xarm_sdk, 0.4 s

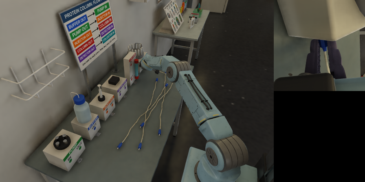R 629 -621 48, 43 -63 -65, 1 -71 70, 12. Base. Camera 192 491 821, 31 -70 -64, -92 -39 -2
arm.set_servo_cartesian([629.3, -621.2, 47.9, 132.5, -17.3, 18.8])
arm.set_gripper_position(140)
base.move(0.0, 0.0, 0.0)

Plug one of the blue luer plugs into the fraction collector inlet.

arm.set_servo_cartesian([627.0, -621.0, 47.9, 132.5, -17.3, 18.8])
arm.set_gripper_position(318)
